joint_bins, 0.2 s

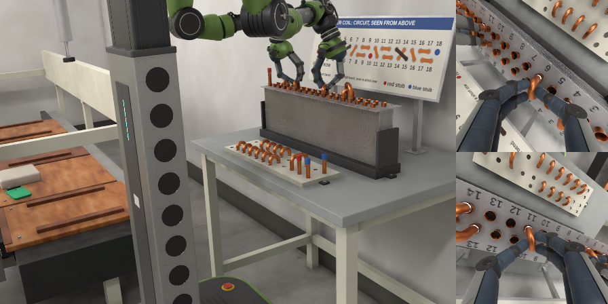R joints -29 10 86 -28 -94 -93, 489 -19 240, -10 19 -98, -49 84 22, 7, tips 0 -13 145, 12 11 146, -12 11 146. L joints -7 -1 99 -11 -104 -53, 484 144 239, 26 -38 -88, -45 76 -46, 7, tips 0 12 145, 12 -12 146, -12 -12 147. Torso joints 834. Base. Camera -520 -1291 522, 43 86 -29, 88 -46 -7

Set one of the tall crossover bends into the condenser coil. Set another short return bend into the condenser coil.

129 128 128 128 128 127 0 128 125 130 128 130 129 128 130 129 128 128 129 128 128 127 0 128 132 130 128 126 129 128 126 129 128 128 128 128
